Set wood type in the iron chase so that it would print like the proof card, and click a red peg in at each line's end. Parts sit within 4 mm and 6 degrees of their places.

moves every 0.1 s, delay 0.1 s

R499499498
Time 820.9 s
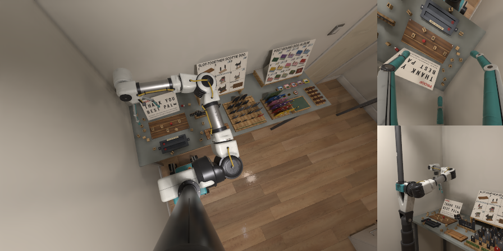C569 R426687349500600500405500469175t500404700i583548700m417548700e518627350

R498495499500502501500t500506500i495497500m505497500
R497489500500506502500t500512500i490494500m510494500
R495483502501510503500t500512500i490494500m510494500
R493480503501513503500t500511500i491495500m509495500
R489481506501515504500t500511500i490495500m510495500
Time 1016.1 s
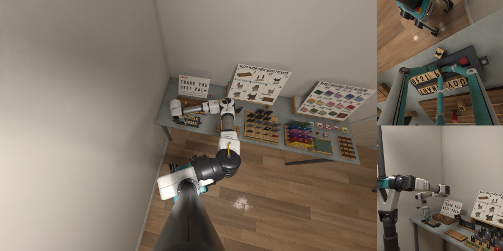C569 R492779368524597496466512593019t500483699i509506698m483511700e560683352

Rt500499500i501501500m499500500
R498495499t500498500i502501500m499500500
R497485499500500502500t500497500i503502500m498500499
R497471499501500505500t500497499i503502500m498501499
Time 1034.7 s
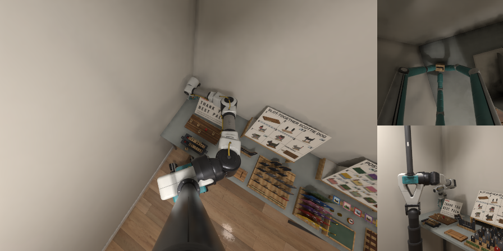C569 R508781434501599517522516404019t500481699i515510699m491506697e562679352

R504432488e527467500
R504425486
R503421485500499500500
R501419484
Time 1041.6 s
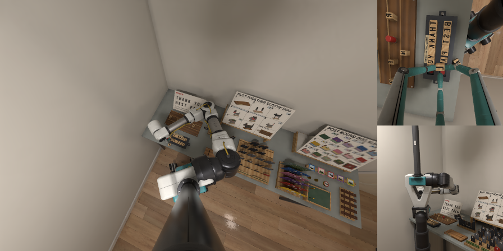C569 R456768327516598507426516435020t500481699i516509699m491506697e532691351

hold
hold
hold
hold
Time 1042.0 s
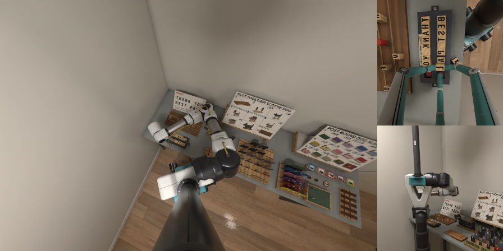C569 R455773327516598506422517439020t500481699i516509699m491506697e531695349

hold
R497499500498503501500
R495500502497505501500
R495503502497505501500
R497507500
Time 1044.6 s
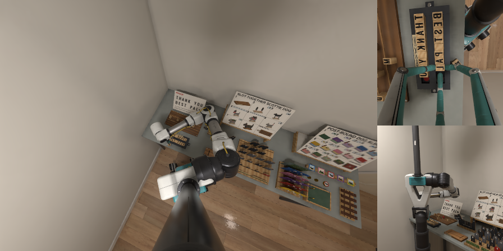C569 R456779326515599502419514443021t500480699i517511700m491506697e533698347

R499480487506501502500t500495500i505502500m493504501
R500482475512503505500t500497500i503501499m493504501
R501489458520505508500i502500500m493504502e486503497
R501496447524506512500m495502501e470497496
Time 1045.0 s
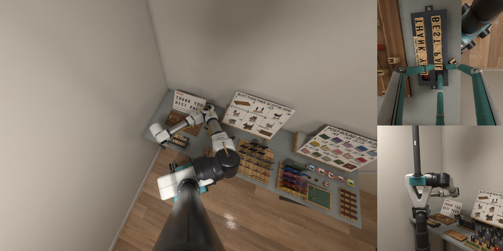C569 R456774323513599507418515444032t500475699i521513699m484509698e532697347

R501504450522505511500e464492498
R500508463517504509500t500500501m498501501e469496496
R500508479
R500505490504501503500
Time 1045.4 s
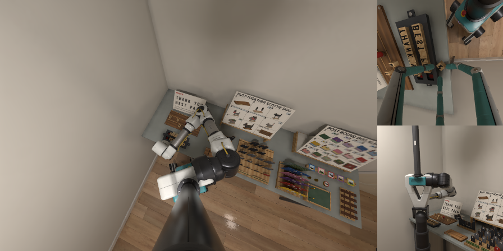C569 R455774311503595531413518453035t500475699i521512700m480512699e523696347

hold
hold
hold
hold
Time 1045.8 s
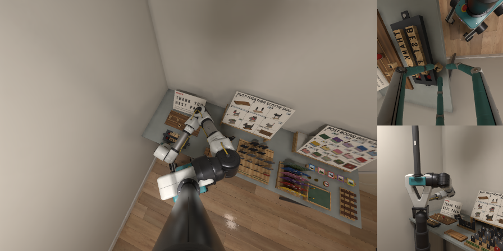C569 R455775309500594534413517455036t500475700i521512700m479512700e521697346

hold
hold
R500500499
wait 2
R500506501
R500511503500499500500
R500515504
R500515505t500504500i497499500m503498500
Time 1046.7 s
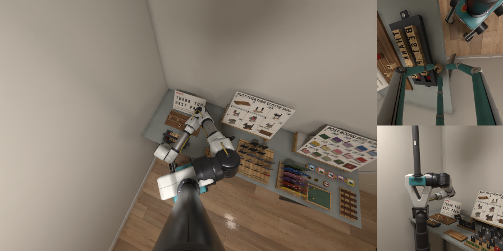C569 R455777309500594534413517454036t500475700i521512700m479512700e522697346

R500512503t500506500i496497500m505497500
R499509502t500506500i496497500m505497500
R499505501t500506500i496497500m505497500
Rt500501500i495498500m501499500
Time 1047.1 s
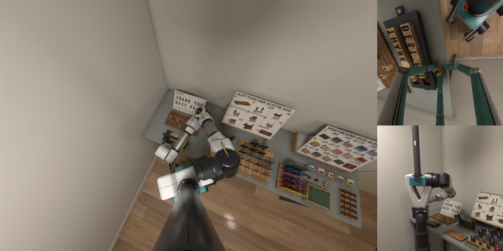C569 R456781311500594534413517454028t500480700i517510700m482510700e523699345

Rt500504499i497498499m505496498
Rt500506498i494497498m508494497
Rm508494497
Rt500508497i496498498m508493497
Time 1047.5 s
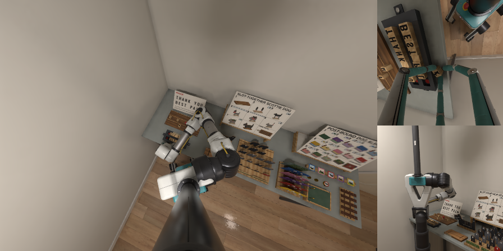C569 R455782311500594534413517454022t500482700i513507699m484511700e523699345

Rt500507498i498499499
Rm507492497
R499492499m506491497
R499479498500502500500
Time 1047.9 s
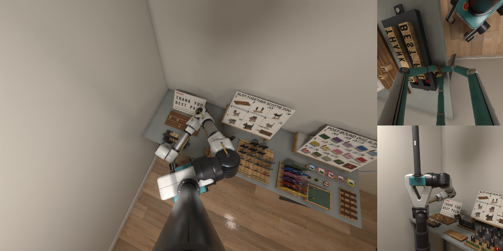C569 R455782311500594534413517454018t500483699i509505697m485512700e523699345

R495466502499509500500e492482507
R487459508498518500500e484468512
R474462521497528500500e474458512
R458470536497537500500e470465506
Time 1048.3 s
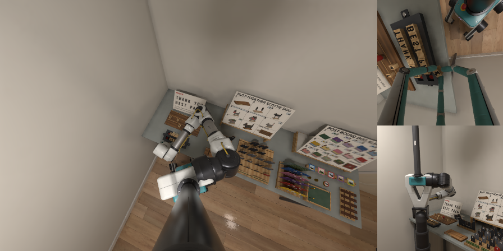C569 R454774312502594533410516461018t500483699i509505697m485512700e521694347

R446481547497544500500e463468500
R439491554499548499500e455477491
R439502553500548499500m506490497e450489483
R444516547502545498500e451502475
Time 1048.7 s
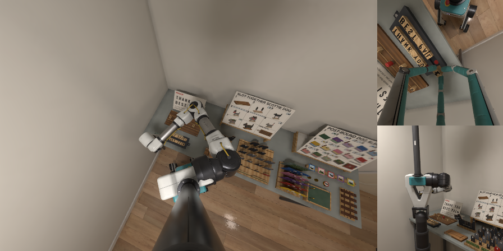C569 R443767323514595527401516496018t500483699i509505697m485512700e509683348

R457528536503537499500
R472537525503527499500
R485536515503516500500
R494528508
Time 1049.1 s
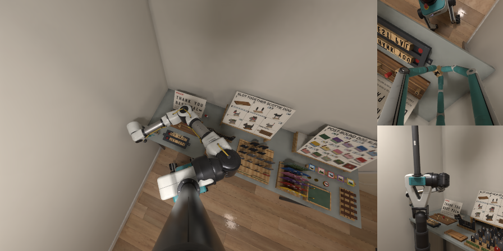C569 R427772337528594518412518543018t500483699i508505697m485511700e495685339

R498518503
R500510500
R501506499
hold
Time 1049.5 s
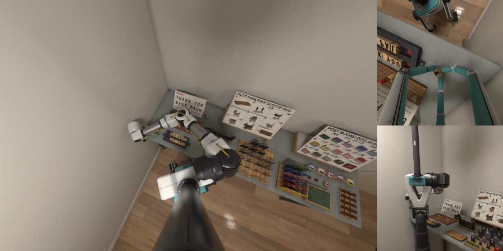C569 R425781340530594517416517552018t500483699i508505697m485511700e492689336

hold
hold
R499499499t500505499m504493498
R499498498t500502500m501498500
Rt500499500m499500500
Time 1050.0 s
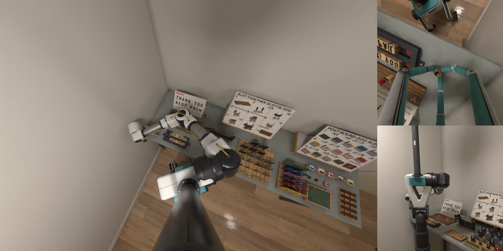C569 R425782340529594517416517552018t500482700i508505697m484511700e492690336

R499497498t500499500i501501500m499501500
R498491498499500501500t500498499i502501500m499501499
R498484497498500504500t500498500i503502500m498501500
R501480499493500512500t500495500i508504501m495502500
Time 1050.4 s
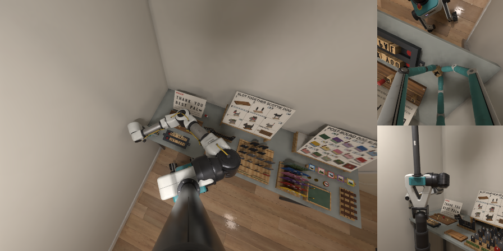C569 R425781339529594517416517552022t500480699i510506697m483512699e492690336

R506480501488500521500t500494500i510506502m495502500
R509485504486500524500i509505502m496501500
R509489505488500521500i506504501e559505524
R505494503492500514500m499499500e537504513
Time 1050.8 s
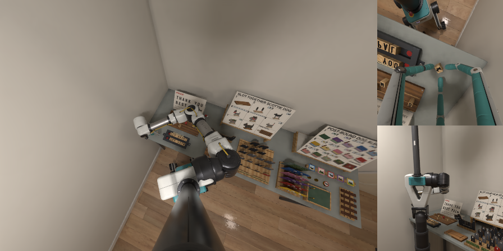C569 R425776339509599505414505550038t500474699i520511699m478514700e506689344

R502497501i502501500e519502506
Re507500502
hold
hold
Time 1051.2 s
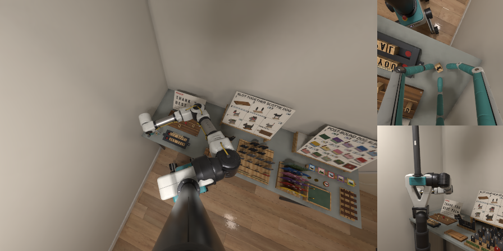C569 R424775339500600500413500550040t500474699i522513699m477513700e515690347

hold
R497503498500502500500
R495508497500503500500
R495513497500503500500
R497516498t500502500i499499501m503499500
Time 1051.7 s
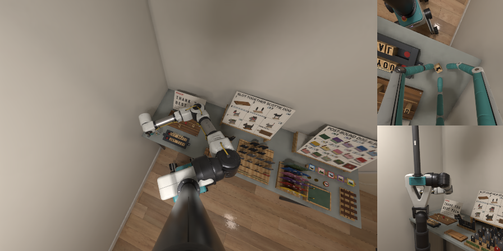C569 R424776339500600500414500551040t500474699i522513699m477513700e515691347

R498515498t500508500i494496501m508496500
R499512499t500511500i490494500m510494500
R499507499t500504499i495497498m505497498
Rt500504498i494497497m506495497
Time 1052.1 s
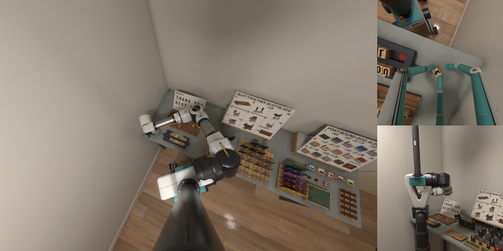C569 R423781339500600500415500553027t500481700i517510700m483510700e514693345

Rt500507498i494497498m508493497
Rm507494499
hold
Rm506492498
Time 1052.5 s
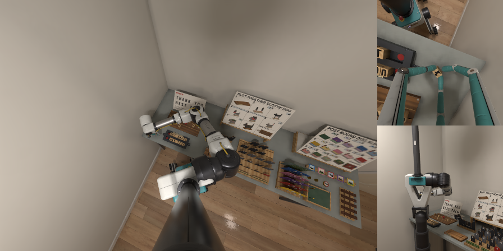C569 R423782339500600500415500553020t500482699i511506697m485511699e514694345

hold
hold
R500487498500502500500
R501474498500505500500
R508464495500513500500m505490497
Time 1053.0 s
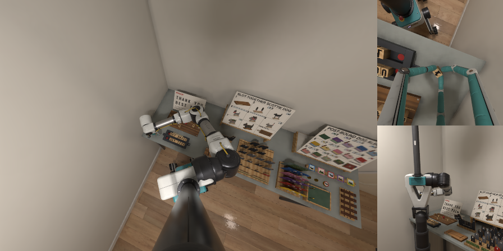C569 R423781339500600500415500553018t500482699i509505697m486511700e514694345

R518463492500522500500
R536471485500534499500e534500510
R550481480500543499500e547508508
R560492476500548499500e555516503
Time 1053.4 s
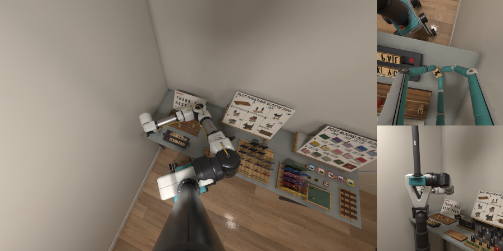C569 R428770337499600500428499569018t500482699i509505697m485511700e520691348

R559501475500548500500e554522497
R548509480500540500500
R533515485499530499500
R517513492499518499500
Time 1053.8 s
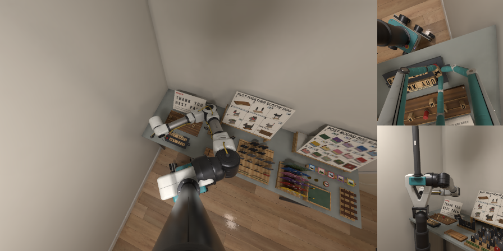C569 R446769330499600501471499596018t500482699i509505697m485510700e536697348

hold
R501503498500504499500
hold
hold
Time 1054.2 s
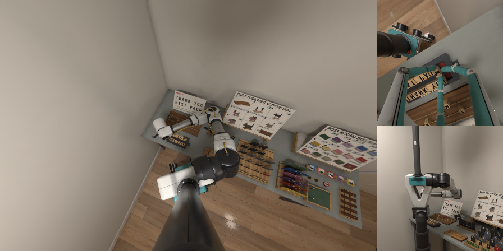C569 R451773328500600500487500599018t500482699i509505697m485510700e540701346

hold
R498499499
R497500500500501500500
R497504500
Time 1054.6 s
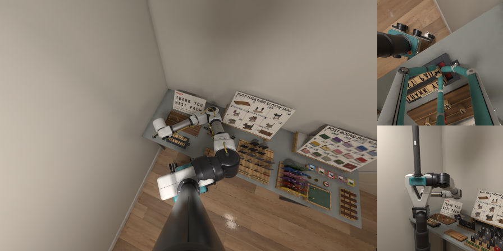C569 R450773328500600500487500599018t500482699i509505697m485510700e540701346

R498508499
R499510498
R500510498
R500509499
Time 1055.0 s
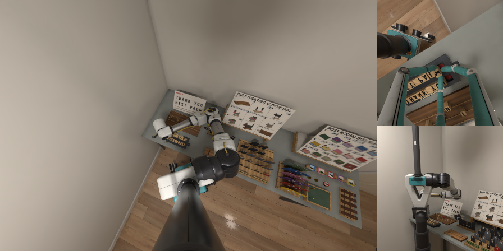C569 R450775328500600500488500599018t500482699i509505697m485510700e540702346

R500509499
R501508499
R502507498
R503504497
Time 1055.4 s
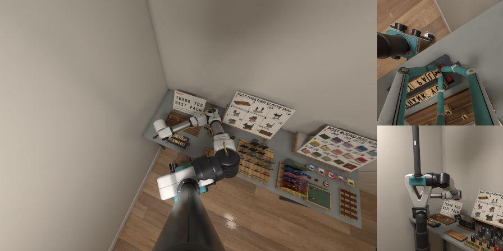C569 R450779328500600500488500599018t500482699i509505697m485510700e540703345

R503502497
hold
Rm504491498
hold
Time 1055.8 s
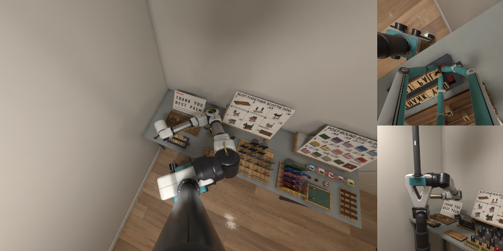C569 R451779328500600500488500599018t500482699i509505697m485510699e541704344

hold
Rt500503499m502495499
R499499499t500499500m501500500
Ri501501500m499501500
R499496500t500498500i502501500m498501500
R500485500t500498500i503502500m498501500
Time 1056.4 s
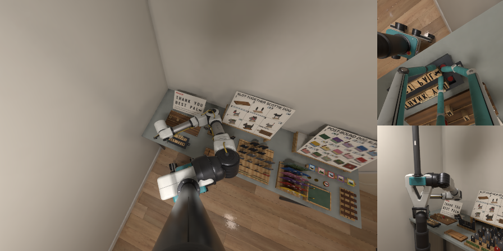C569 R451779328500600500488500599020t500480699i509505697m484512700e541704344

R503473502501497500500t500497500i503502500m497501500
R512464509501491500500t500494500i510505501m495502500e514476513
R524462519500482500500i510506502m495501500
R539468534500471500500t500497500i509505502
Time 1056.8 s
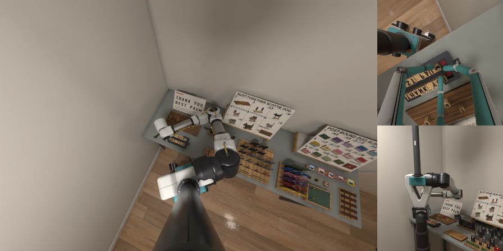C569 R454772330500600501483499599032t500475699i516509698m480513700e542701346

R551477545499461500500
R560487552500455500500
R563494554500452500500
R563500555500452499500
